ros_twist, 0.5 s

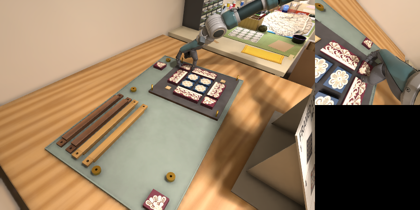R 540 -439 38, -6 2 -100, 98 -20 -7, 45, tips 15 18 124, 24 77 125, 6 77 126, -10 43 56, -22 42 51. Base. Camera 407 396 522, 23 -71 -66, -94 -34 3

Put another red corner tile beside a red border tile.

twist: {linear: {x: 0.041, y: 0.002, z: 0.065}, angular: {x: 0.00, y: 0.00, z: 0.00}}
gripper: {position: 0.052}
thumb: {thumb_x: 0.001, thumb_y: -0.009, thumb_z: 0.000}
index: {index_x: 0.000, index_y: 0.007, index_z: 0.000}
middle: {middle_x: 0.000, middle_y: 0.007, middle_z: 0.000}
ring: {ring_x: 0.001, ring_y: 0.001, ring_z: 0.004}
little: {little_x: 0.000, little_y: 0.000, little_z: 0.000}
cmd_vel: {linear: {x: 0.000, y: 0.000}, angular: {z: 0.000}}
